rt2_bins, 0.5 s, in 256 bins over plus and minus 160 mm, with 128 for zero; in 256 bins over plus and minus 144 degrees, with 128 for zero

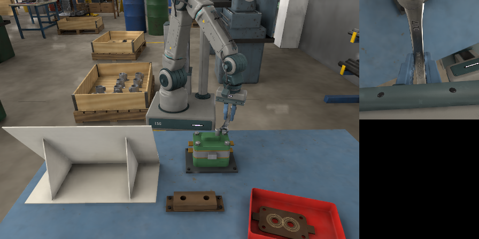R 325 265 119, -1 -1 -100, -27 -96 1, 16. Base. Camera 1234 164 635, -86 -10 -51, -11 99 -1

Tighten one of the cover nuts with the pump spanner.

0 131 134 127 128 128 124 254 128 128 128
